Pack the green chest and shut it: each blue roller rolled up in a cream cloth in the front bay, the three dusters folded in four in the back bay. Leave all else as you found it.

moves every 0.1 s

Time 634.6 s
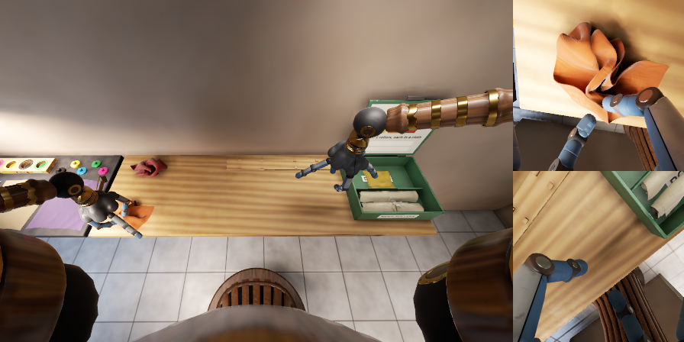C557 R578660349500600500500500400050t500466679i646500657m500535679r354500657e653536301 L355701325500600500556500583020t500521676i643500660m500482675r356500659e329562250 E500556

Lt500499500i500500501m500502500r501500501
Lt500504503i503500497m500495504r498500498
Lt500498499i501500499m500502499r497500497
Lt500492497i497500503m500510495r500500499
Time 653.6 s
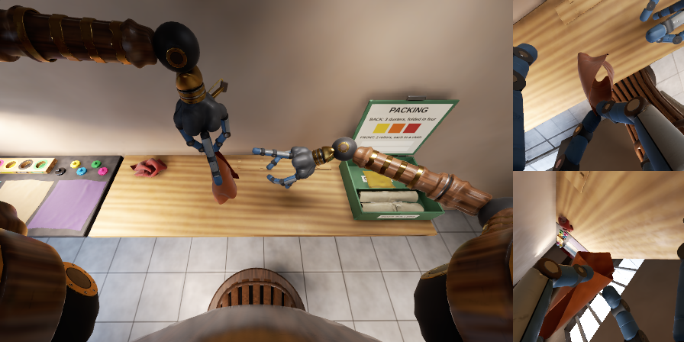C557 R515663358414551501499500400023t500478677i642500661m500521676r357500660e651609287 L467613347504600498597497524000t500509677i615500677m499491676r376500674e365527318 E500556

Rt500501499i503500497m500498499r500500499e498501502 L500499497503510505500
Rt500506497i501500499m500490495r504500503
Rt500499501i505500496m500503501r498500498
Rm500506503 L499499499500500500500
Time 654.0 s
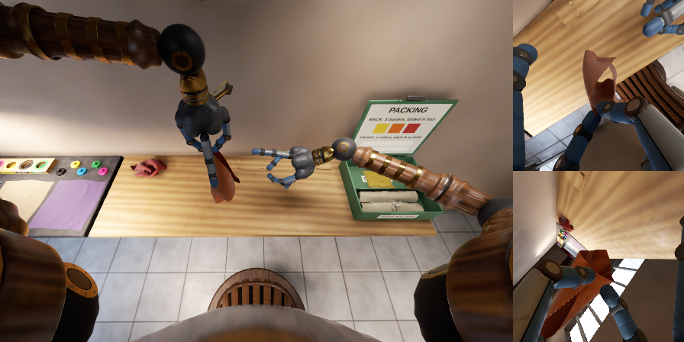C557 R515663358414550501499500400020t500479677i641500662m500519676r357500660e651610287 L467613347500600500599500517000t500509677i615500677m499491676r376500674e368525320 E500556

Rt500495503i505500496
Ri504500496
hold
hold
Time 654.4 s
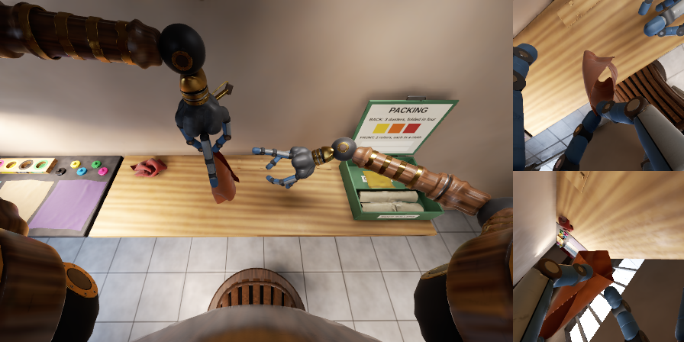C557 R515663358414550501499500400030t500475679i645500658m500525678r354500658e651610287 L467613347500600500599500517000t500509677i615500677m499491676r376500674e368525320 E500556

Ri501500499
hold
hold
hold
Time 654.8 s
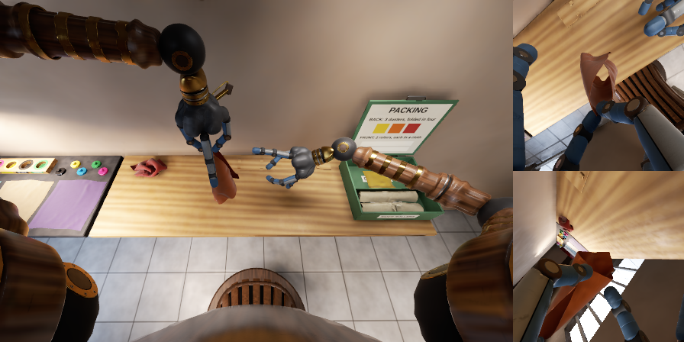C557 R515663358414550501499500400030t500475679i646500657m500525678r354500658e651610287 L467613347500600500599500517000t500509677i615500677m499491676r376500674e368525320 E500556

hold
hold
hold
hold
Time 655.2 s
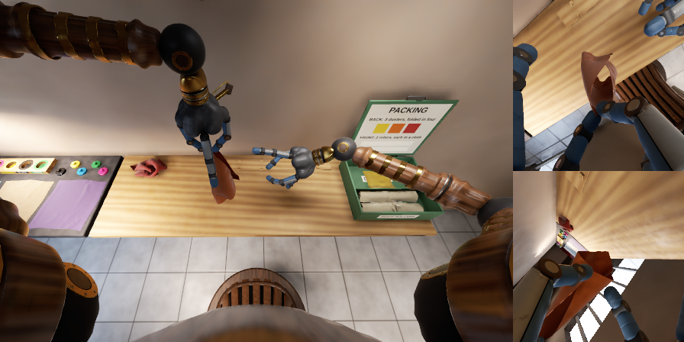C557 R515663358414550501499500400030t500475679i646500657m500525678r354500658e651610287 L467613347500600500599500517000t500509677i615500677m499491676r376500674e368525320 E500556

hold
hold
hold
hold
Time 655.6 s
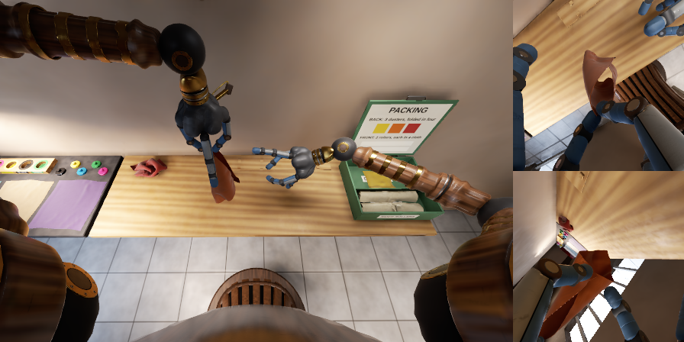C557 R515663358414550501499500400030t500475679i646500657m500525678r354500658e651610287 L467613347500600500599500517000t500509677i615500677m499491676r376500674e368525320 E500556

hold
R495500496500500505500
R491501494500500509500
R487501493500500510500
